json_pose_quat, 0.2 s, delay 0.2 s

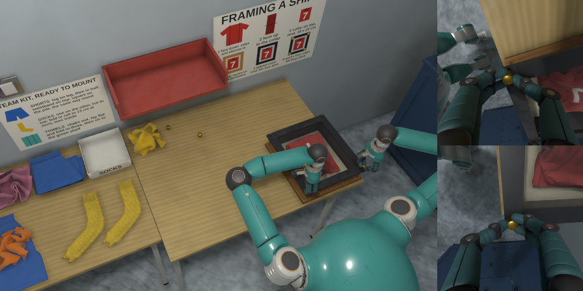R 374 -326 103, 5 1 -100, 100 3 5, 6, tips 0 -11 144, 12 10 145, -12 14 146. L 379 -52 102, -5 -3 -100, 94 -34 -4, 6, tips 0 11 143, 12 -12 145, -12 -13 145. Base. Camera -207 613 1491, 54 -24 -81, -40 -92 1
{"right": {"position": [0.374, -0.326, 0.103], "rotation": [0.014, 0.696, 0.717, 0.020], "gripper": 0.006, "thumb": [0.000, -0.011, 0.144], "index": [0.012, 0.010, 0.145], "middle": [-0.012, 0.014, 0.146]}, "left": {"position": [0.379, -0.052, 0.102], "rotation": [0.003, -0.819, -0.574, 0.027], "gripper": 0.006, "thumb": [0.000, 0.011, 0.143], "index": [0.012, -0.012, 0.145], "middle": [-0.012, -0.013, 0.145]}, "base": [0.000, 0.000, 0.000]}

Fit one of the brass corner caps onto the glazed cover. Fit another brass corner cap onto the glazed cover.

{"right": {"position": [0.374, -0.326, 0.095], "rotation": [0.012, 0.696, 0.718, 0.018], "gripper": 0.000, "thumb": [0.000, 0.008, 0.134], "index": [0.012, -0.004, 0.139], "middle": [-0.012, -0.007, 0.136]}, "left": {"position": [0.379, -0.052, 0.094], "rotation": [0.005, -0.819, -0.574, 0.027], "gripper": 0.000, "thumb": [0.000, -0.009, 0.133], "index": [0.012, 0.001, 0.139], "middle": [-0.012, 0.005, 0.137]}}
